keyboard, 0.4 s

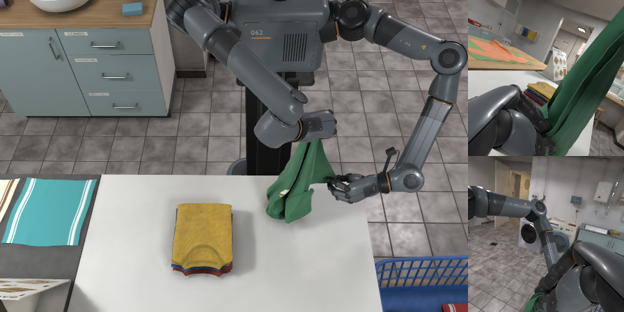R 193 889 767, 15 85 50, 97 -21 8, 0, tips 15 37 124, 24 50 125, 6 50 126, -13 48 121. L 263 1140 763, -69 45 57, 66 8 75, 0, tips 15 -38 124, 24 -49 124, 6 -49 125, -13 -48 121. Base. Camera 1284, -2 80 60, 100 3 0

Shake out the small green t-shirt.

R> a20 r9 s11 k5 e7 l4 L> d9 r27 s11 k7 q4 l1
